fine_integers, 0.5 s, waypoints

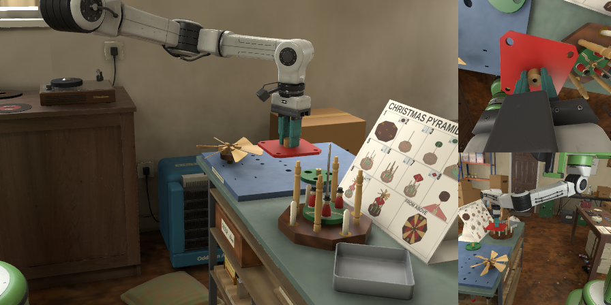R 831 143 174, 0 0 -100, 70 -72 0, 25. Base. Camera 752 -1243 571, -5 95 -30, 100 6 1
83082,14271,17406,29094,11822,16,2542,0,0,0

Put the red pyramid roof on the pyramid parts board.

78835,22723,7245,29228,11531,-14,1943,16,13,1
